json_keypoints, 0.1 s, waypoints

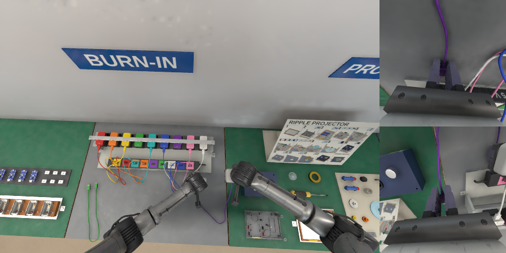R 270 -199 149, -1 0 -100, 5 100 0, 11. L 257 -33 14, 7 -1 -100, 10 99 0, 15. Base. Head 0 69. Camera 216 0 943, 36 0 -93, 0 -100 0
{"right": {"points": [270.6, -199.2, 268.8, 269.0, -214.6, 148.8, 270.7, -183.2, 148.9]}, "left": {"points": [247.9, -31.4, 133.4, 258.5, -15.4, 13.6, 255.0, -50.1, 13.8]}, "base": [0.0, 0.0, 0.000], "head": [-0.001, 1.199]}

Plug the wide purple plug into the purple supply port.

{"right": {"points": [272.6, -199.2, 270.8, 271.3, -209.1, 150.8, 272.4, -188.7, 150.9]}, "left": {"points": [245.9, -31.4, 137.4, 255.8, -22.8, 17.7, 253.8, -42.7, 17.7]}, "base": [0.8, -0.3, 0.000]}
